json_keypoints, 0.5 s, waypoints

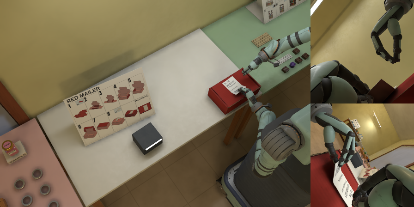R 484 -65 909, 22 43 -88, -14 90 41, 0, tips 12 37 104, 17 45 105, 3 42 105. L 420 11 883, 87 2 -50, -50 -9 -86, 0, tips 14 -34 104, 18 -42 105, 4 -42 105. Base. Camera -116 890 2404, 42 -26 -87, -54 -84 -1
{"right": {"points": [457.6, -115.8, 1013.9, 485.3, -73.7, 904.6, 482.6, -55.6, 912.7], "thumb": [12.4, 37.2, 104.0], "index": [17.4, 45.4, 104.9], "middle": [3.4, 41.5, 104.9]}, "left": {"points": [315.6, 8.3, 943.0, 414.6, 10.1, 874.5, 424.5, 11.9, 891.8], "thumb": [13.6, -33.5, 104.1], "index": [18.1, -41.6, 105.3], "middle": [4.4, -41.9, 105.4]}, "base": [0.0, 0.0, 0.000]}

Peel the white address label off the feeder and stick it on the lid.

{"right": {"points": [470.4, -68.8, 1004.7, 497.3, -27.8, 894.7, 494.6, -9.6, 902.6], "thumb": [12.5, 39.0, 103.1], "index": [17.8, 43.7, 104.9], "middle": [3.5, 40.6, 104.4]}, "left": {"points": [312.8, 8.9, 943.0, 411.8, 10.0, 874.5, 421.8, 10.8, 891.8], "thumb": [15.0, -45.7, 99.5], "index": [16.8, -33.4, 101.5], "middle": [4.3, -37.5, 102.8]}, "base": [-0.2, -0.1, 0.001]}
